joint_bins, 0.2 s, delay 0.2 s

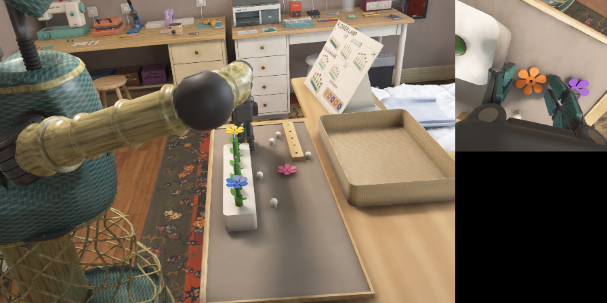R joints 110 20 74 110 105 76 -100, 614 94 33, 0 0 -100, -10 99 0, 67. Torso joints 506. Base. Camera 616 -1110 673, -4 87 -49, 100 0 -9

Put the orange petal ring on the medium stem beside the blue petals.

128 128 128 128 128 128 128 61 128 128 128 128
